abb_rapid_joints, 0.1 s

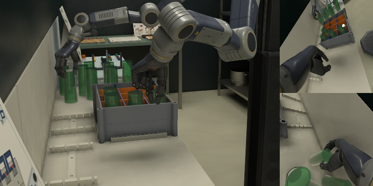R joints 13 60 -16 23 45 -59 -57, 702 -213 128, 0 0 -100, 76 64 0, 47, tips 15 14 124, 24 77 125, 6 76 125, -10 40 67, -21 40 59. L joints 53 49 -16 56 51 -109 -93, 465 456 192, 0 0 -100, -42 91 0, 5, tips 15 -32 124, 16 -61 125, 6 -43 74, -10 -40 66, -21 -39 60. Torso joints 723. Base. Camera 653 1382 475, -15 -95 -27, -99 17 -3
T_ROB_R: MoveAbsJ [12.8,60.0,-16.2,23.3,44.9,-59.1,-57.0], vmax, fine, tool0;
T_ROB_R: g_MoveTo 47.4;
T_ROB_R: Set_thumb [15.1,14.2,124.4];
T_ROB_R: Set_index [23.9,77.2,125.2];
T_ROB_R: Set_middle [6.2,75.9,125.1];
T_ROB_R: Set_ring [-9.8,40.1,66.8];
T_ROB_R: Set_little [-21.1,39.5,59.3];
T_ROB_L: MoveAbsJ [53.4,48.9,-16.3,56.1,50.9,-109.4,-93.4], vmax, fine, tool0;
T_ROB_L: g_MoveTo 5.4;
T_ROB_L: Set_thumb [15.1,-32.0,123.7];
T_ROB_L: Set_index [15.8,-61.4,125.1];
T_ROB_L: Set_middle [6.1,-43.5,73.9];
T_ROB_L: Set_ring [-10.0,-40.4,65.8];
T_ROB_L: Set_little [-21.4,-38.8,59.6];
Set_torso [722.6];
Set_base [0.0,0.0,0.0];

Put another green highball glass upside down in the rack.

T_ROB_R: MoveAbsJ [12.8,59.8,-16.3,23.6,44.9,-59.2,-56.9], vmax, fine, tool0;
T_ROB_R: g_MoveTo 28.7;
T_ROB_R: Set_thumb [16.1,31.2,121.4];
T_ROB_R: Set_index [22.9,69.2,124.2];
T_ROB_R: Set_middle [6.2,69.9,123.1];
T_ROB_R: Set_ring [-9.9,40.0,64.6];
T_ROB_R: Set_little [-21.1,39.5,56.3];
T_ROB_L: g_MoveTo 5.1;
T_ROB_L: Set_thumb [15.1,-31.8,123.7];
T_ROB_L: Set_index [14.9,-60.4,124.9];
T_ROB_L: Set_middle [6.5,-43.5,73.4];
T_ROB_L: Set_ring [-10.0,-40.3,65.8];
T_ROB_L: Set_little [-21.4,-38.9,59.2];
Set_base [0.1,0.0,0.0];
